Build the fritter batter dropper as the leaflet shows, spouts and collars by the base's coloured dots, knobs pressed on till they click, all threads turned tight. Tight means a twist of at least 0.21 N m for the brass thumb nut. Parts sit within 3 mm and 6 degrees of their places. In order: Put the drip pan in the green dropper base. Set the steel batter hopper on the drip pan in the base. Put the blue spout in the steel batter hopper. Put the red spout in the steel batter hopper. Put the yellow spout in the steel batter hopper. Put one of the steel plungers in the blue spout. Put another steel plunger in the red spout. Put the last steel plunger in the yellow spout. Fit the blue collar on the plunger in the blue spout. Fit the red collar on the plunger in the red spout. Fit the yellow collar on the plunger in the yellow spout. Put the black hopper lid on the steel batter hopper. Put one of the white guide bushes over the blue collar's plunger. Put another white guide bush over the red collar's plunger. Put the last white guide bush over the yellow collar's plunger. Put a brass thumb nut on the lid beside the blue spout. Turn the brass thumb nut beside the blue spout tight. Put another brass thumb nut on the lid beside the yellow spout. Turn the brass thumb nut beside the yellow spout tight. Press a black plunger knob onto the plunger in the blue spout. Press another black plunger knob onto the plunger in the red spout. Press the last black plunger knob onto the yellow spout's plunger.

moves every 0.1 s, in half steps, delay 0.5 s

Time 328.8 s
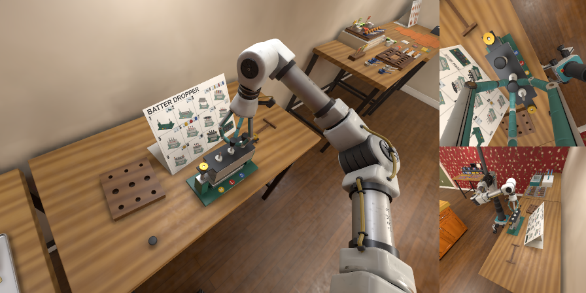C551 R533633360500600500465500406021t500484698i514508698m484509699e605588314

R499528496
R499528498
Rt500516495m521488493
hold
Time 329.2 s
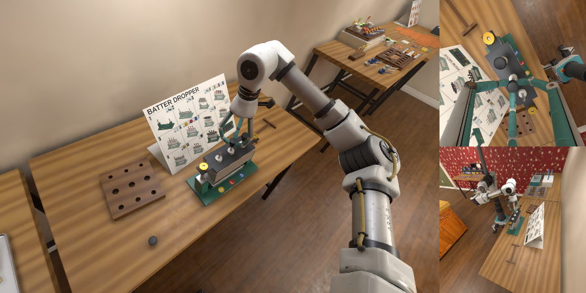C551 R533635360500600500465500406021t500484698i514508698m484509699e605588314

hold
R502512499t500508498i490494497m511494497
R502502499t500499500i500499500m501500500
R500496500i501500500m499500500
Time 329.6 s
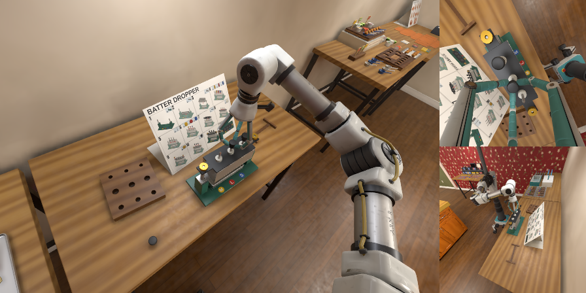C551 R533636360499600501465500406021t500484698i515508697m484509698e606589314

R499492498t500498500i501500500m499500500
R499490496t500498500i501501500m499501500
R500484494t500498500i502501500m498501500
R500466494t500493500i505504500m495503500
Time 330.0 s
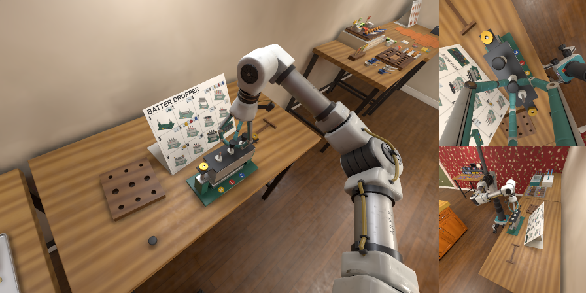C551 R533636360499600501465500406022t500484698i515509698m484509698e606589314

R498446492t500493501i505504501m495503501
R490442486i504503501
R480454472t500498501i503501501
R457484447
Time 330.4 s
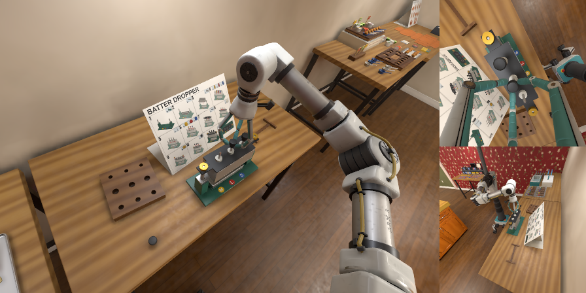C551 R533635360500600500465500406027t500481698i517509698m482510698e606589314

R434512422t500499500
R416536402e480506511
R409548391
R408556388
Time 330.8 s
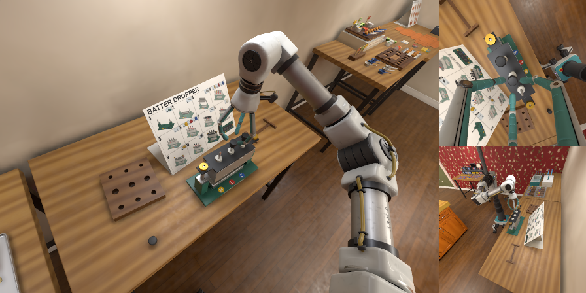C551 R532627359500600500465500406040t500474699i522513699m477513699e604587315

R409560390
R409564391
R409566391
R412568393e432524516
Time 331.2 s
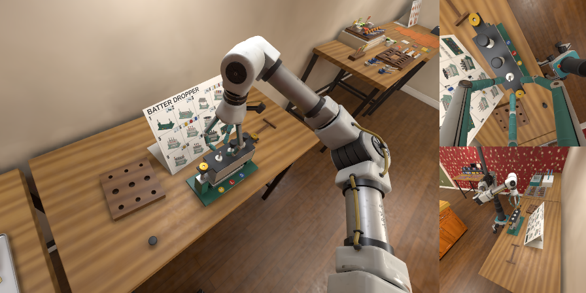C551 R520630345500600501465501406041t500473699i523513699m477513699e600587317

R412572395e425524514
R413576397e424526512
R415580398
R419586404499500502500
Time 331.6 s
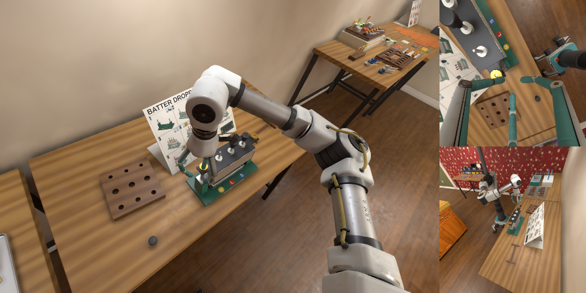C551 R503642326500600501465501406041t500472699i524513699m477513699e591590320

R424590408
R438588423
R454578442
R472558464
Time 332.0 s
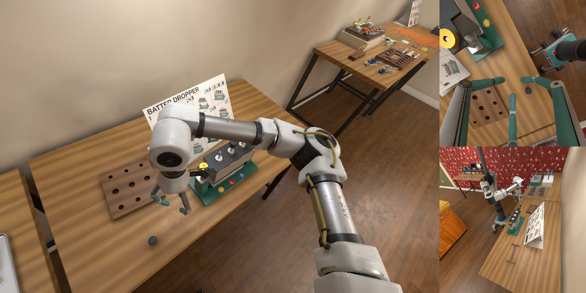C551 R487655307500600501465501406041t500472699i524513699m477513699e575594323

R487540481
R496520493
R499510496
hold
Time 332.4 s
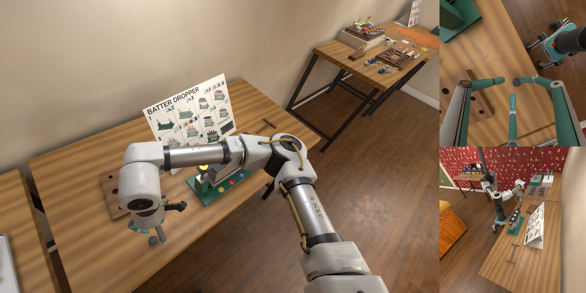C551 R474672291500600500465500406041t500472699i524513699m477513699e559602322

R499500498
hold
hold
hold
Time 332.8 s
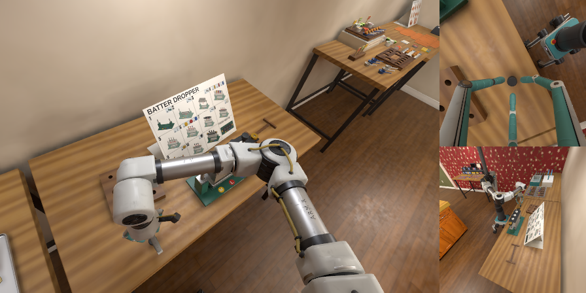C551 R471679288500600500465500406041t500472699i524513699m477513699e554606321

R499514498500498500500
R498530501499498498500
R500540500
R499534498
R501522496
hold
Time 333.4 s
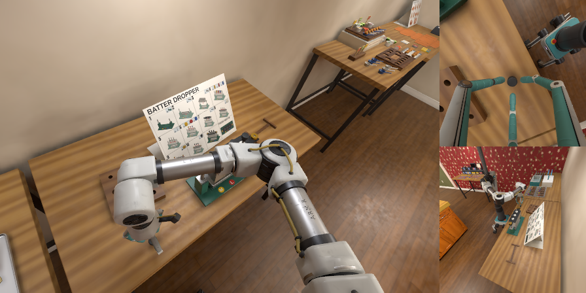C551 R471680288499600500465500406041t500472699i524513699m477513699e554607321

hold
R499498498
hold
hold
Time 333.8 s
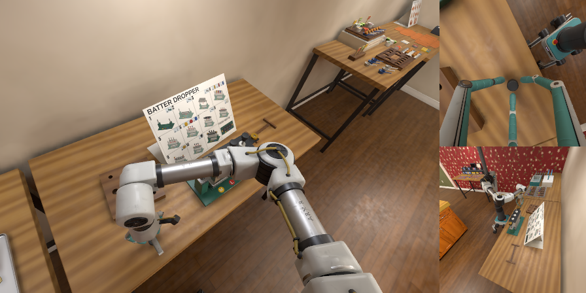C551 R471687289501600500466500406041t500472699i524513699m477513699e554610321

hold
Rt500505500i496498500m505497500
Rt500511500i491495500m509495500
Rt500511500i490495500m509495500
Rt500504499i494497499m506497498
Rt500509497i487493496m514492495
Rt500516494i480488491m522487491
R502484499t500517494i479488491
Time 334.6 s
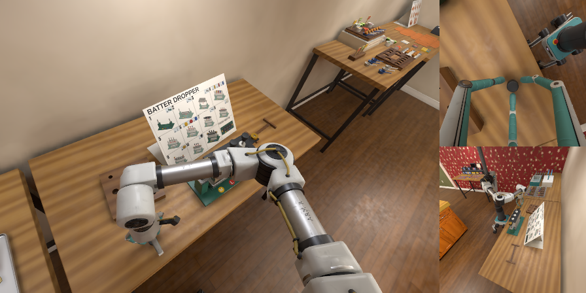C551 R471687289500600500466500406039t500474699i523513699m478513699e554610321

R504462501i479488491
R514432515t500515495e523466508
R532408537e549452512
R551394561e573446512
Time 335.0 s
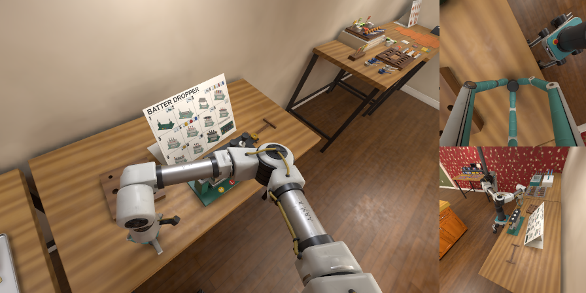C551 R471687289500600500466500406023t500482699i516509699m485509699e554610321

R566392578
R572394586
R575398590
R578402591
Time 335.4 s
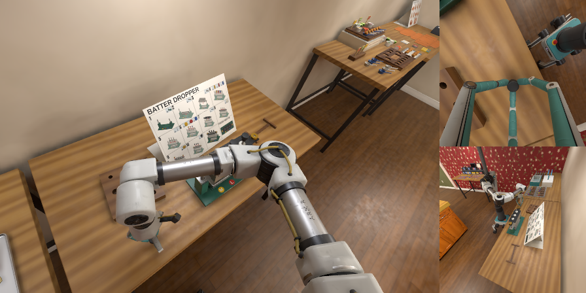C551 R472682290500600500466500406021t500483698i515509699m486508699e555607321

R578406593
R579408595
R579408597
R581410596
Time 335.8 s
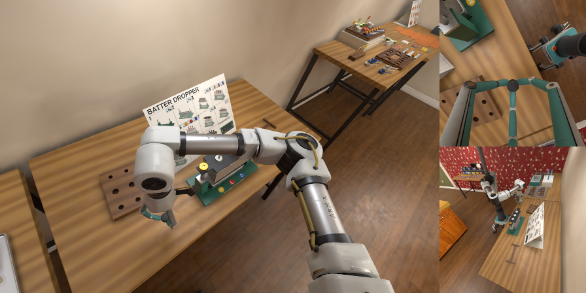C551 R483663303500600500466500406021t500483698i515509699m486508699e569598323

R582412598
R578420591
R569432581
R551448561e518482491
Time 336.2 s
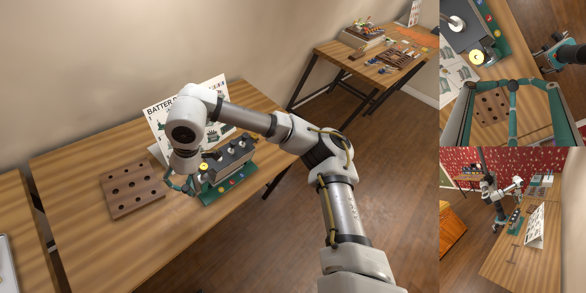C551 R497646321500600499466499406021t500483698i515509699m486508699e584592321

R535466540e511484495
R520482522
R510492508
R503496503
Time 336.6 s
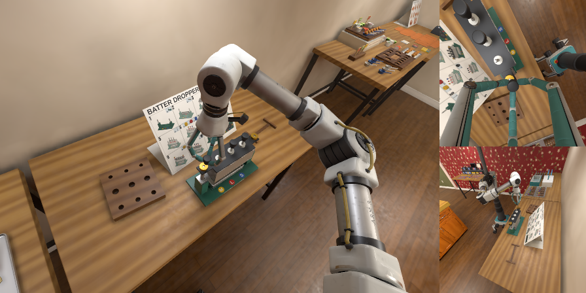C551 R512630340500600499466499406021t500483698i515509699m486508699e593587319

hold
hold
hold
R501496496
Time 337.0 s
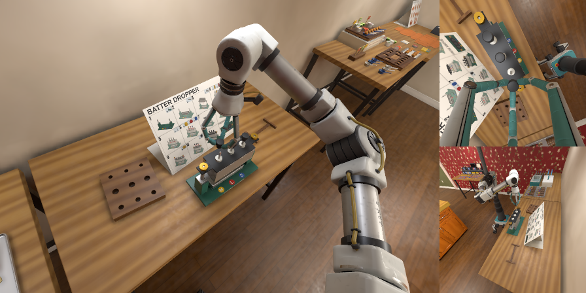C551 R519623349500600499466499406021t500483698i515509699m486508699e596585318

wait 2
R503512497502502499500
R508528498
R508542498i479487491
R506544498
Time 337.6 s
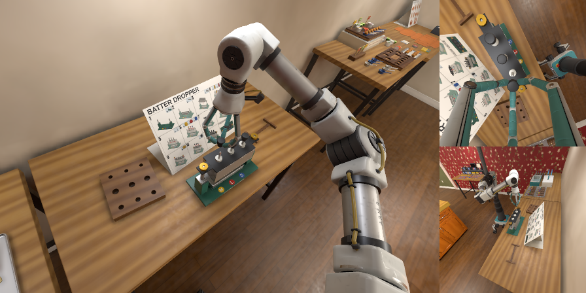C551 R520623350500600499466500406021t500483698i515509699m486508699e596584318

R503536497
R501526496501500502500
hold
hold
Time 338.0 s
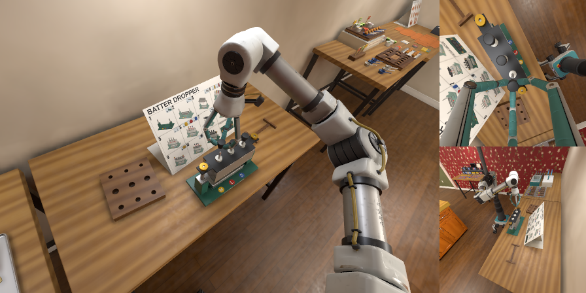C551 R521626350501600500465500406021t500483698i515509699m486508699e597585318

hold
R499510496
R499522496
R501530498
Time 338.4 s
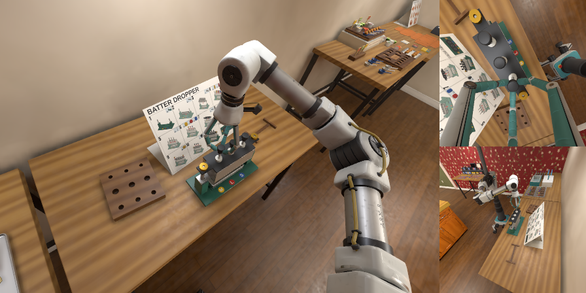C551 R521633350500600500465500406021t500483698i515509699m486508699e599587317

R499528498
R499526498
Ri479489492m521488492
hold
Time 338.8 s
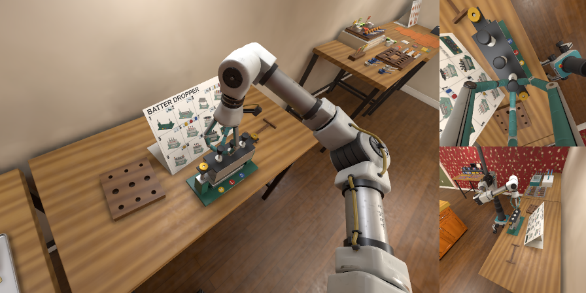C551 R521634350500600500465500406021t500483698i515509699m486508699e600588317

hold
R502522499
R502516499t500508498i489494497m511494497
R502506499t500499500i500500501m500500501
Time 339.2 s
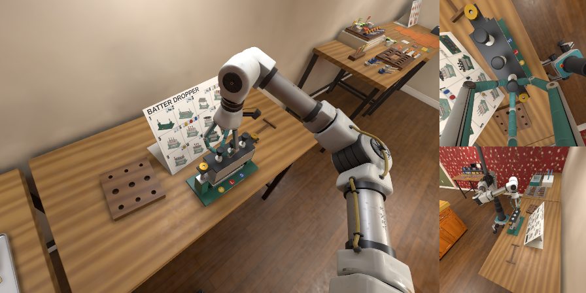C551 R521636350499600501465500406021t500483698i515508698m486508698e601589316

R502498499i501500500m499500500
R499494498t500499500i501501500m499501500
R499488496t500498500i501501500m499501500
R500488494t500498500i502501500m498501500
R500476494t500491500i508504500m491505500
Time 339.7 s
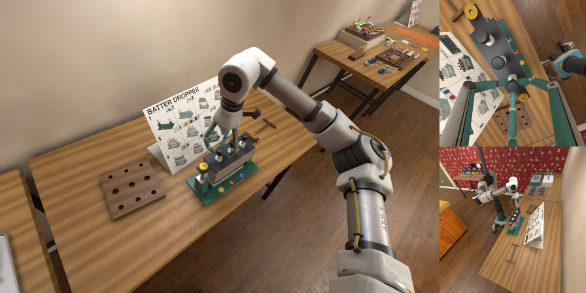C551 R521636350499600501465500406021t500483698i515508698m486508698e601589316

R501456496t500485501i513508501m486508500
R499430496t500482501i515509501m484510500
R499408496
R498402494e480460503
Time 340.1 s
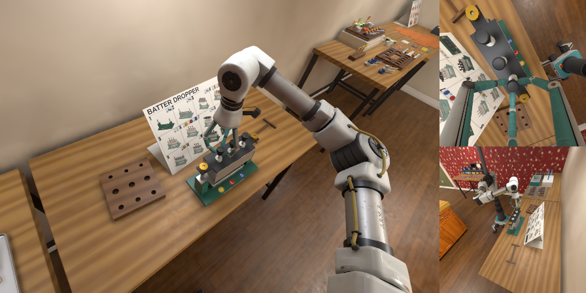C551 R521636350500600500465500406026t500480698i518510698m483509699e600589317

R498410494i502502500e485448500
R501432496e495450495
hold
R501486498
